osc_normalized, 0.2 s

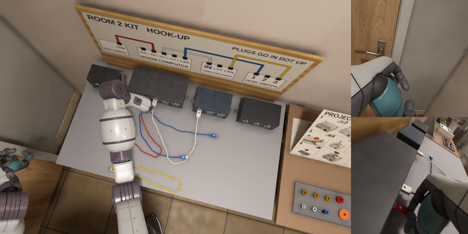R 660 -388 33, 11 6 -99, -67 -74 -12, 0, tips 23 48 134, 27 66 136, 9 56 79. L 606 106 274, 61 -38 -69, -53 -85 0, 14, tips 24 -34 134, 26 -82 136, 9 -55 93. Base. Camera 245 -382 1160, 25 -12 -96, -42 -91 0

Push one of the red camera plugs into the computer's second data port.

[-0.009, 0.004, 0.000, 0.000, 0.000, 0.000, 1.00, 0.000, 0.000, 0.000, 0.000, 0.000, 0.000, 0.000, 0.000, 0.000, 0.000, 0.000, 0.000, 0.000, 0.000, 0.000, 0.77, 0.000, 0.000, 0.000, 0.000, 0.000, 0.000, 0.000, 0.000, 0.000, 0.000, 0.000, 0.000]
